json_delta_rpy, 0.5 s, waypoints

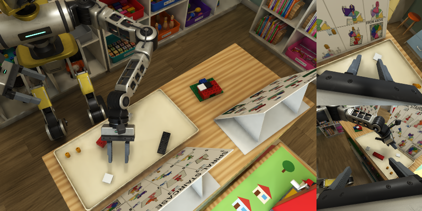R 363 -43 238, 31 76 -57, 95 -25 19, 110. L 645 117 81, 65 -32 -69, -44 -90 0, 46. Camera 973 78 902, -48 27 -83, 44 90 4

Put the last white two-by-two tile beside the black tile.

{"right": {"position": {"x": -0.1, "y": 0.1, "z": -0.1}}, "left": {"position": {"x": 15.5, "y": -51.1, "z": -21.7}, "rotation": {"roll": 0.3, "pitch": -0.2, "yaw": -15.2}}}
